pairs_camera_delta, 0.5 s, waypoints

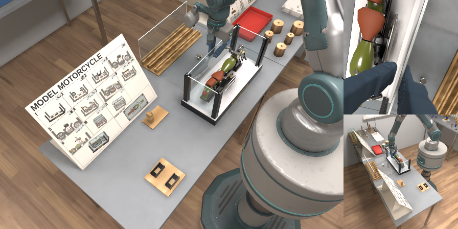R 161 -245 1101, 1 55 84, -78 -52 35, 9. Base. Camera 1706, -2 -55 -83

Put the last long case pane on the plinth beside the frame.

position x=-1 y=+0 z=+1 rotation rx=+0.0 ry=+0.1 rz=-0.1 grip=+9 | base forward=+0 left=+0 turn_left=+0.0
